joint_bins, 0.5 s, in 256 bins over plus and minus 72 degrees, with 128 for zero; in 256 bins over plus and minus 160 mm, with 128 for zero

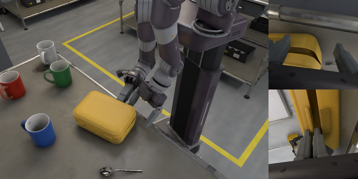R joints -56 81 28 92 24 -99 -81, 377 122 65, 83 52 -18, -16 -8 -98, 8. L joints 4 21 85 90 -4 -49 9, 343 199 43, 55 -2 -83, -13 99 -10, 94. Torso joints 907. Camera 627 674 694, -35 -63 -69, -87 49 -1

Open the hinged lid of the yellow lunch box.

129 120 128 136 126 134 127 18 169 110 115 149 89 140 114 146 128
